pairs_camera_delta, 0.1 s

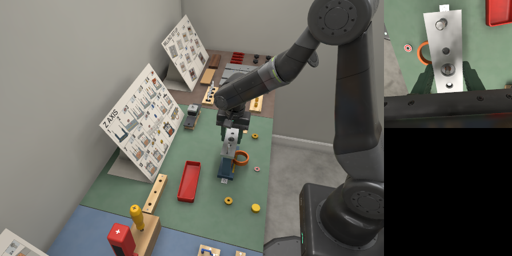R 145 39 957, 2 74 67, -96 -16 21, 48. Base. Camera 811, -2 -74 -67

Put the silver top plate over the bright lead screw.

position x=+0 y=+4 z=+3 rotation rx=+0.0 ry=+0.0 rz=+0.1 grip=-10 | base forward=+0 left=+0 turn_left=+0.0
